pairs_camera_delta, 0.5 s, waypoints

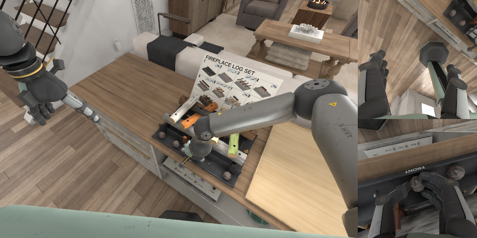R 66 168 753, -4 33 94, -76 -63 19, 27, tips 0 -21 144, 23 14 145, 0 24 147, -23 15 145. L -315 -7 445, 0 61 80, 100 7 -5, 126, tips 0 76 145, 23 -74 147, 0 -74 147, -23 -74 147. Base. Camera 732, 0 -60 -80

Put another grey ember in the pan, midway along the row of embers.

R: position x=-1 y=+0 z=+1 grip=+8 thumb thumb_x=+0 thumb_y=-4 thumb_z=+0 index index_x=+0 index_y=+5 index_z=+0 middle middle_x=+0 middle_y=+5 middle_z=+0 ring ring_x=+0 ring_y=+5 ring_z=+0 | L: position x=+0 y=+0 z=+0 | base forward=+0 left=+0 turn_left=+0.0
